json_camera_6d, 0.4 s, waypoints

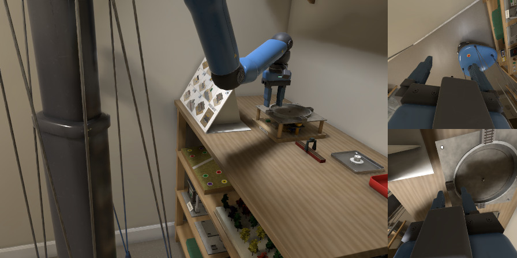R 301 -99 1250, -4 92 38, 96 -7 27, 42. L -493 -170 1360, -4 92 39, 91 19 -36, 94. Base. Camera 1367, 4 -92 -39
{"right": {"position": [0.301, -0.099, 1.250], "rotation": [-0.280, -0.378, 0.883, 0.959, -0.074, 0.273], "gripper": 0.042}, "left": {"position": [-0.493, -0.170, 1.360], "rotation": [0.402, -0.343, 0.849, 0.915, 0.191, -0.356], "gripper": 0.094}, "base": [0.000, 0.000, 0.000]}

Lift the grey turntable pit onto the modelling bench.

{"right": {"position": [0.296, -0.091, 1.260], "rotation": [-0.280, -0.382, 0.881, 0.959, -0.074, 0.273], "gripper": 0.042}, "left": {"position": [-0.493, -0.170, 1.360], "rotation": [0.402, -0.344, 0.849, 0.915, 0.191, -0.356], "gripper": 0.094}, "base": [0.000, 0.000, 0.000]}
